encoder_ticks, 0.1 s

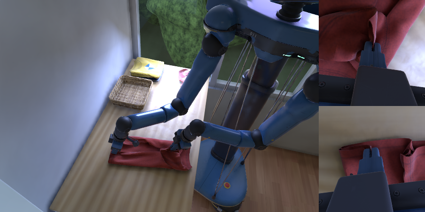R joints 21 18 88 -5 -88 36, 566 -426 28, 25 -19 -95, -83 -55 -11, 2. L joints -54 9 101 3 -86 17, 362 -192 41, 20 -36 -91, -63 -76 16, 3. Torso joints 638. Base. Camera 887 84 1036, -53 -39 -75, -61 79 3
2290,2252,3049,1990,1041,2455,2,1432,2151,3200,2079,1069,2237,3,638,0,0,2048

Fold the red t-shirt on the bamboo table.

2290,2253,3048,1991,1042,2455,17,1432,2151,3201,2079,1068,2237,9,638,0,0,2048
